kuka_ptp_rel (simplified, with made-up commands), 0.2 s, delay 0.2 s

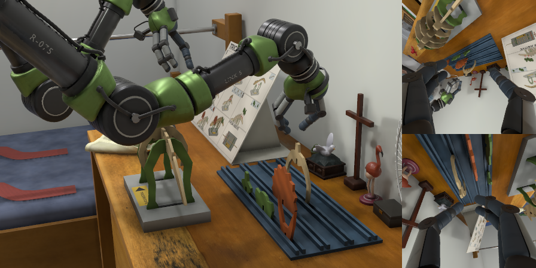R joints -15 36 73 5 -66 -145, 723 19 199, 1 46 -89, -98 17 8, 20, tips 0 -19 145, 12 18 146, -12 18 146. L joints 20 16 127 7 -105 -136, 538 295 299, 23 -46 -86, 68 71 -20, 79, tips 0 49 146, 12 -48 147, -12 -48 147. Torso joints 795. Base. Camera 209 -1092 593, 25 91 -32, 96 -27 -4

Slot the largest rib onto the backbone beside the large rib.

R: PTP_REL {A1 0.25, A2 0.34, A3 -2.93, A4 1.73, A5 2.57, A6 -2.39}
R: GRIP(19.8)
L: PTP_REL {A1 0.03, A2 -0.03, A3 0.06, A4 0.03, A5 -0.02, A6 -0.01}
L: GRIP(79.6)
